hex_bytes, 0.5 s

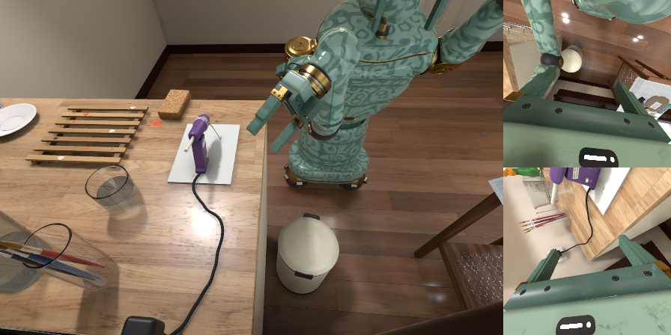R 13 353 352, -66 53 -53, 37 84 39, 110. L 336 264 617, 0 100 0, 100 0 -8, 110. Camera 1381, -4 78 62, 100 5 0

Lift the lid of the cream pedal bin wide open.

53CCE18B67DD5666560008007FF800800800800000
